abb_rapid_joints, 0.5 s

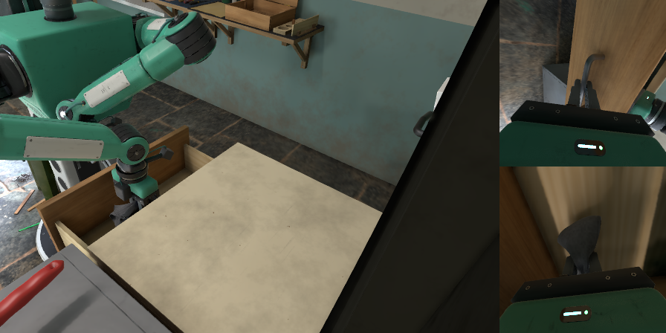R joints 112 34 -123 119 -83 65 -12, 486 -140 761, 0 -1 -100, 100 1 0, 19. L joints 109 -17 -112 126 62 -94 58, 352 -101 773, 70 1 -72, 72 2 70, 10. Torso joints 451. Base. Camera 1029 -464 1399, -44 64 -63, 79 60 6
T_ROB_R: MoveAbsJ [112.0,34.0,-122.7,118.7,-83.1,64.7,-12.5], vmax, fine, tool0;
T_ROB_R: g_MoveTo 19.3;
T_ROB_L: MoveAbsJ [108.7,-17.3,-112.4,126.0,62.3,-93.9,58.4], vmax, fine, tool0;
T_ROB_L: g_MoveTo 9.8;
Set_torso [451.1];
Set_base [0.0,0.0,0.0];

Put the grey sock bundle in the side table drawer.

T_ROB_R: MoveAbsJ [108.3,33.1,-124.3,117.7,-87.5,62.3,-11.0], vmax, fine, tool0;
T_ROB_R: g_MoveTo 14.5;
T_ROB_L: MoveAbsJ [108.4,-17.5,-112.5,125.9,62.4,-93.6,58.3], vmax, fine, tool0;
T_ROB_L: g_MoveTo 0.0;
Set_base [-0.1,0.0,0.0];
